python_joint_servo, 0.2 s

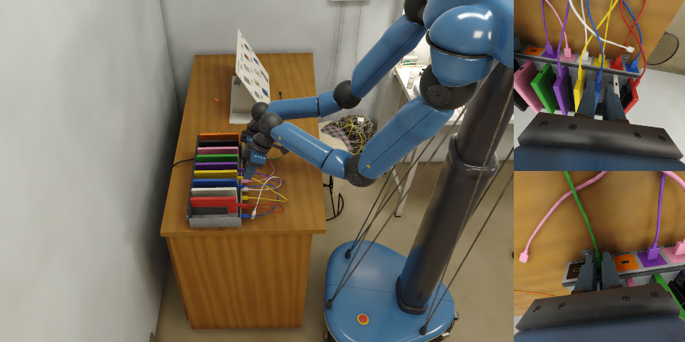R joints 0 23 55 3 -63 -11, 620 -202 789, 26 5 -96, -18 98 0, 15. L joints -28 18 82 -12 -84 37, 571 12 902, 34 6 -94, -17 99 0, 18. Torso joints 762. Base. Camera 342 1067 1915, 13 -72 -68, -99 -17 -1
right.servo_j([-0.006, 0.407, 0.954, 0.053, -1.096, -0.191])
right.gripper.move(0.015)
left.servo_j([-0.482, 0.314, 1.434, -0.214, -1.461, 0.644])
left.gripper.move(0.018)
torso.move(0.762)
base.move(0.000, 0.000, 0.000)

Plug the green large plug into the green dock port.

right.servo_j([-0.004, 0.396, 0.978, 0.053, -1.117, -0.191])
right.gripper.move(0.027)
left.servo_j([-0.483, 0.310, 1.441, -0.215, -1.463, 0.645])
base.move(0.000, 0.000, -0.001)
